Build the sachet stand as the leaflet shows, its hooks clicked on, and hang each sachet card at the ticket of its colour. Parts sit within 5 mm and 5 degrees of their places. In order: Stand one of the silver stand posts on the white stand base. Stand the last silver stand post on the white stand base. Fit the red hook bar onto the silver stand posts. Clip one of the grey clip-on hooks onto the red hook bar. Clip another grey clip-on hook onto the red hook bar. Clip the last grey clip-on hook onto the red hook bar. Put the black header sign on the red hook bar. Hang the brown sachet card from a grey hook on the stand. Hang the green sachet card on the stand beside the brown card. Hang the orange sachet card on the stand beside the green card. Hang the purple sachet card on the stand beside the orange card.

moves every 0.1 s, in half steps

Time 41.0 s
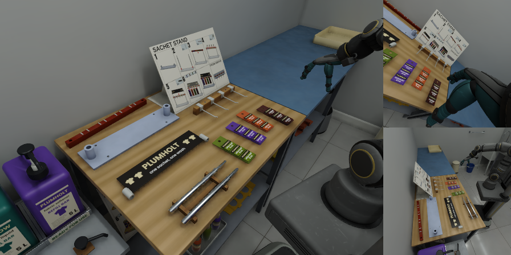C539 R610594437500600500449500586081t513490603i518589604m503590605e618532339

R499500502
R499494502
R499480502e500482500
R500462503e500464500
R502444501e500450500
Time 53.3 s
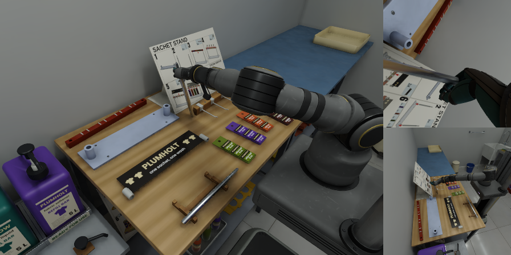C539 R496608475496532595400492498000t512534605i518543606m503543605e537561362

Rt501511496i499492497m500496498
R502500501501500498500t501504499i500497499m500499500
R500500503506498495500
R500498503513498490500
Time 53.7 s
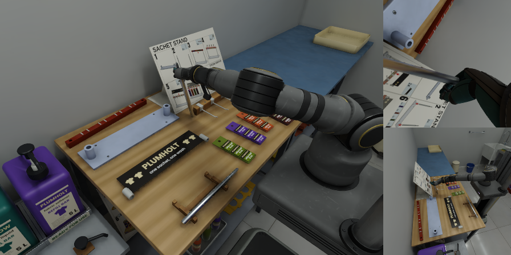C539 R496608475496531595400493498000t512536604i518543606m503542605e537562361

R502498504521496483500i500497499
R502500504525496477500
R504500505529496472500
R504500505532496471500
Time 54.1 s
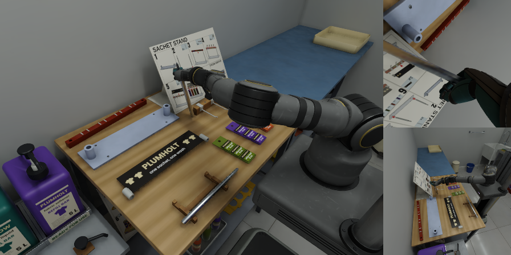C539 R496607476497518598400507495000t512536604i518543606m503542605e536567359

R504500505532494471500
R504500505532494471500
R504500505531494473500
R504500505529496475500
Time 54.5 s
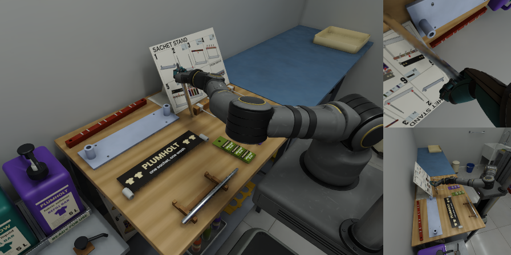C539 R497607477495501600403523495000t512536604i518543606m503542605e535576357

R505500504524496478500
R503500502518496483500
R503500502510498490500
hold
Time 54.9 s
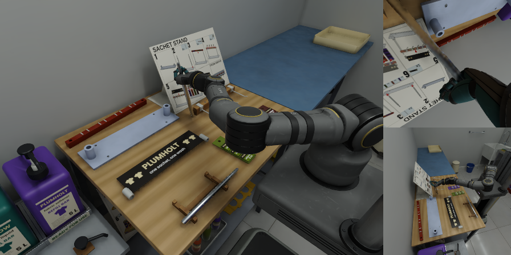C539 R497607477493492599405532496000t512536604i518543606m503542605e535582356

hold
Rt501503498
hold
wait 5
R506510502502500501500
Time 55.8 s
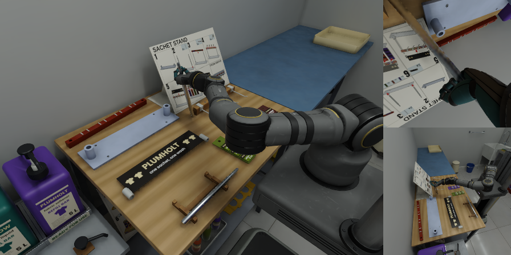C539 R497607477493492599405532496000t512535604i518543606m503542605e535582356

R510520503503500502500
R512530504503498502500
R514536505502498504500
R517546508500498507500
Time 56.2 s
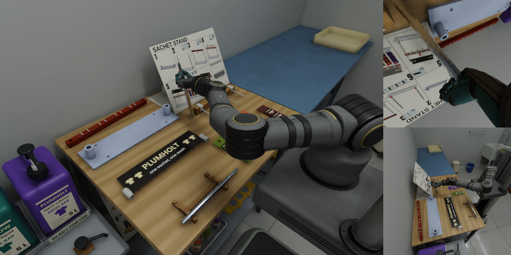C539 R499611477493490599405531496000t512535604i518543606m503542605e535587356

R520556507498498509500e506550509
R521562509497496510500e508554513
R523564510496496512500
R524564511496496512500
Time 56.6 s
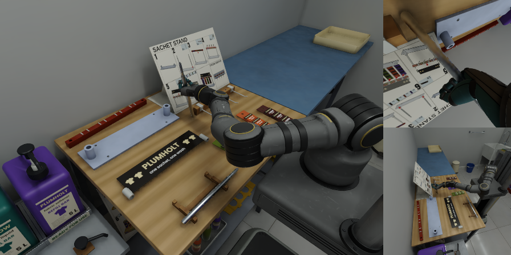C539 R502621478491491599403525494000t512535604i518543606m503542605e536594358

R526562509496496512500e505530524
R522560507496496512500e501514528
R520552507496496512500e497500533
R514536505e497496523
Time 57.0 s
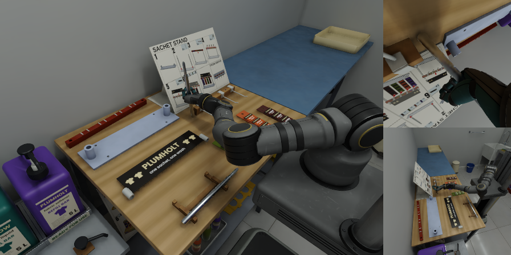C539 R505630480490493599402519491000t512535604i518543606m503542605e537598362

hold
hold
hold
hold
Rt500493501
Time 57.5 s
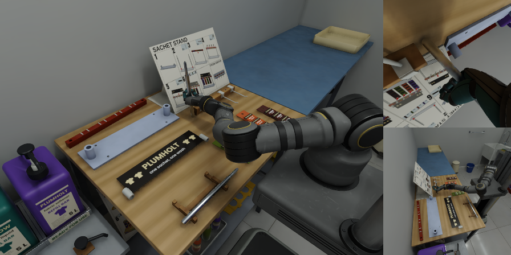C539 R506632480489493599402518491000t512535604i518543606m503542605e537598363

Rt500490501i499497499
Rt499484502
Rt498483502
Rt497483501
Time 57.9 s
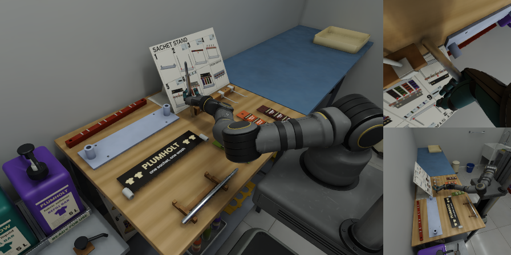C539 R506632480489493599402518491010t511518606i517540605m503541605e537598363

Rt497483500
Rt497484499
Rt498488499
Rt499491499
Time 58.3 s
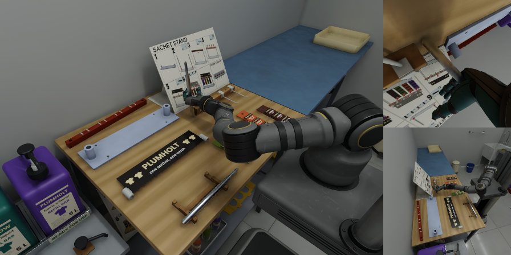C539 R506632480489493599402518491026t508502606i517540605m503541605e537598363

Rt499495499
hold
hold
Ri501504501m501495496
Rm501491494
